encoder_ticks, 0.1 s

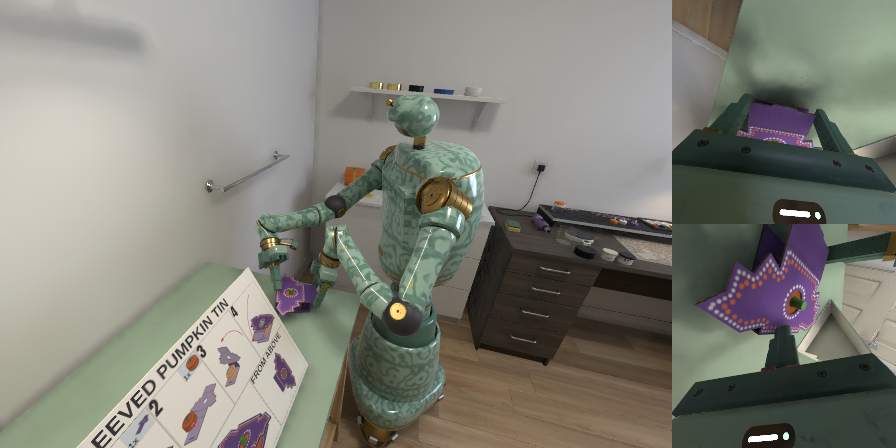R joints 59 -17 -31 42 88 -95 18, 525 160 56, -19 71 -68, -57 48 67, 0. L joints 39 40 -53 129 80 -126 109, 402 174 38, 28 1 -96, -1 100 0, 86. Torso joints 299. Base. Camera 468 942 657, -13 -89 -43, -99 11 7
2724,1858,1698,2522,3047,972,2248,0,2495,2503,1439,3514,2961,609,3290,86,299,0,0,2048

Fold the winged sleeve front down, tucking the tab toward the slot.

2727,1852,1695,2489,3032,989,2226,0,2484,2497,1446,3491,2934,633,3258,80,297,0,0,2048
